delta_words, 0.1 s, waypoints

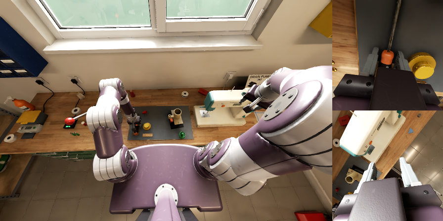R 401 444 304, 24 93 28, 75 1 -66, 56. L -245 867 377, 0 100 2, 100 0 2, 42. Base. Camera 891, 0 86 52, 100 0 0

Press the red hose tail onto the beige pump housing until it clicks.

R right 1 near 1 L up 2 tipaway 0 B500499500
